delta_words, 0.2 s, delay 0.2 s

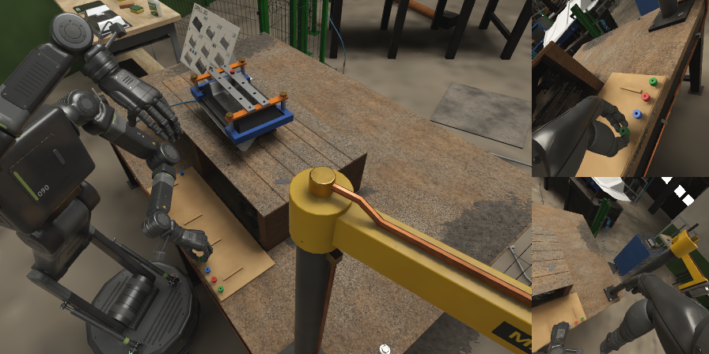R -271 452 594, -1 100 0, 94 1 -33, 96, tips 15 -12 123, 21 106 124, 4 106 125, -13 107 122, -28 104 102. L -290 1056 618, 0 100 0, -100 0 -6, 10, tips 15 -34 124, 24 -59 126, 6 -58 125, -10 -41 57, -22 -42 51. Base. Camera 1090, -4 73 69, 100 5 0

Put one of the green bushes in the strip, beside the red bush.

R right 0 L right 5 up 60 away 30 cw 6 close 10t501489496i498507498m500504498r499500500l500500500 B500500500
